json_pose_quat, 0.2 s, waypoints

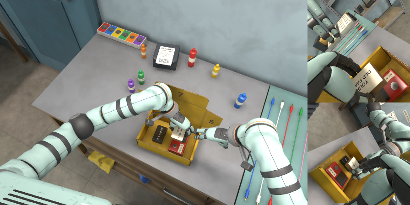R 496 -181 194, 17 1 -98, -7 100 0, 81, tips 13 -11 103, 18 89 104, 4 89 105. L 515 -68 118, 0 -1 -100, -7 100 -1, 40, tips 13 -10 105, 18 -62 105, 3 -63 105. Base. Camera 169 -136 903, 46 24 -86, 44 -90 -1
{"right": {"position": [0.496, -0.181, 0.194], "rotation": [0.087, -0.034, 0.996, 0.003], "gripper": 0.081, "thumb": [0.013, -0.011, 0.103], "index": [0.018, 0.089, 0.104], "middle": [0.004, 0.089, 0.105]}, "left": {"position": [0.515, -0.068, 0.118], "rotation": [0.001, -0.034, 0.999, -0.003], "gripper": 0.040, "thumb": [0.013, -0.010, 0.105], "index": [0.018, -0.062, 0.105], "middle": [0.003, -0.063, 0.105]}, "base": [0.000, 0.000, 0.000]}

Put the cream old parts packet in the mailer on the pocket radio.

{"right": {"thumb": [0.013, -0.010, 0.103], "index": [0.018, 0.088, 0.104]}, "left": {"position": [0.516, -0.068, 0.079], "rotation": [0.001, -0.035, 0.999, -0.003], "gripper": 0.025, "thumb": [0.013, -0.021, 0.104], "index": [0.018, -0.055, 0.104], "middle": [0.003, -0.058, 0.104]}}
